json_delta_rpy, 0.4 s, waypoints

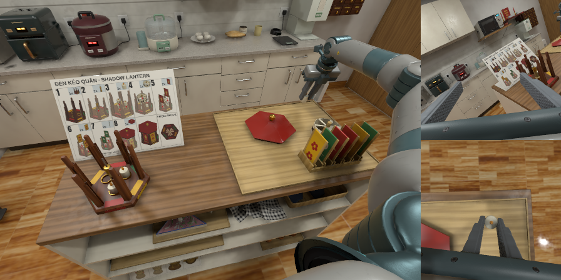R 619 -803 88, 25 -13 -96, -44 -90 0, 27. L 464 473 293, 75 -66 -7, -64 -70 -32, 128. Base. Head -28 45. Camera 126 -39 582, 63 -33 -70, -46 -89 0

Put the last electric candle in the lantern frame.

{"right": {"position": {"x": -0.4, "y": 167.2, "z": 44.4}, "rotation": {"roll": 0.5, "pitch": 0.1, "yaw": 14.0}, "grip": 0.17}, "left": {"position": {"x": 0.4, "y": 0.3, "z": -0.2}, "rotation": {"roll": -0.1, "pitch": 0.0, "yaw": 0.0}}}
